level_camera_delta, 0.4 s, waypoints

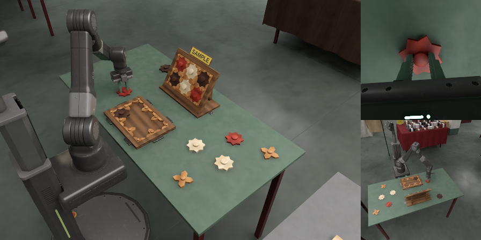R -320 1037 1398, 0 100 0, 88 0 48, 28. Base. Camera 1061, 0 67 74, 100 0 0

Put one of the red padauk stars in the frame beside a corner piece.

R513459478498506499472 B500500500
